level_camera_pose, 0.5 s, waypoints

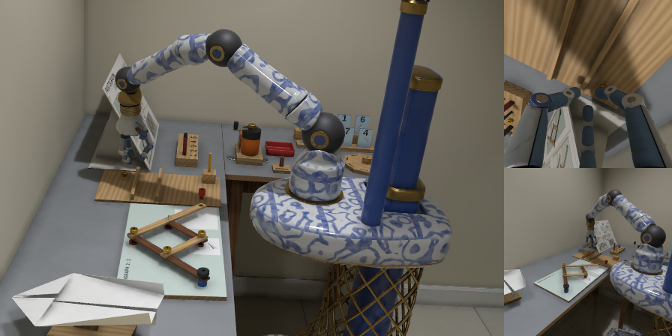R -278 788 1790, 7 99 11, -100 8 -2, 26, tips 0 -21 147, 18 10 147, -19 11 146. Base. Camera 862, 4 40 91, 99 -10 0
R430697697507599511400508498026t500500500i500500500m500500500 B500500500

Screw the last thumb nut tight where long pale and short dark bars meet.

R424698697501600502424502436026
